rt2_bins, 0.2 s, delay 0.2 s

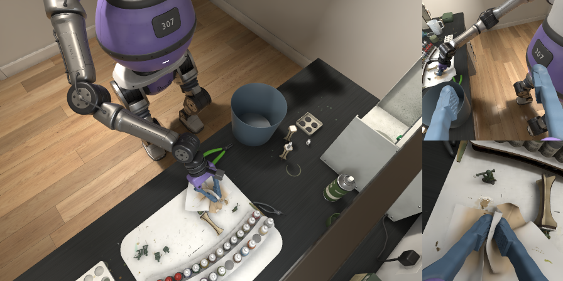R 714 -239 20, 62 3 -79, 5 -100 0, 2. L 388 199 432, -14 -87 -46, -99 10 13, 100. Camera 899 -431 862, -37 33 -87, 65 76 1

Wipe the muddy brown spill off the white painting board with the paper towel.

0 136 136 128 128 127 128 247 128 128 128 128 128 128 0
